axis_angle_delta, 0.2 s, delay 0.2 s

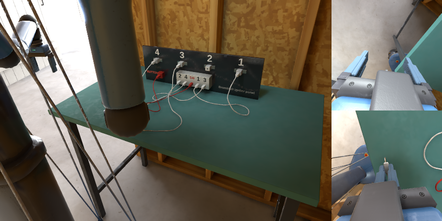R 316 -48 44, 13 32 -94, 92 -39 0, 11. L 557 407 131, 0 0 -100, 0 -100 0, 94. Base. Camera -411 -448 546, 82 21 -53, 21 -98 -7

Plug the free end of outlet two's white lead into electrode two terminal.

right position: 6.1 -8.9 4.1; rotation: -0.02 0.00 -1.00 23.2; gripper: 0.0
left position: 0.0 0.0 0.0
base: 0.0 0.0 0.0
